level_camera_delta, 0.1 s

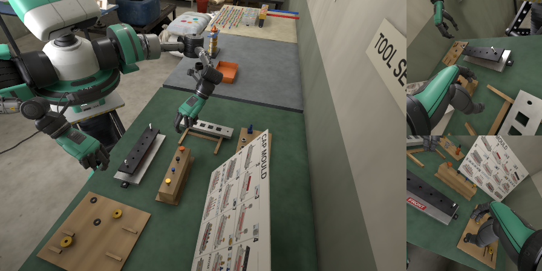R -314 561 442, -2 100 -3, 96 1 -27, 39, tips 15 20 124, 24 73 125, 6 73 125, -10 40 66, -22 39 60. L -41 597 674, -1 100 -1, 75 1 66, 65, tips 15 -7 124, 23 -87 125, 6 -87 125, -10 -40 66, -22 -39 59. Base. Camera 702, 3 70 72, 100 -4 0

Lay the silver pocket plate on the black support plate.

R500500500500500500501t500500500m500500500r500500499l501500499 L540512534500474500501t500500500i500500500m500500500r500500500l500500500 B500500500
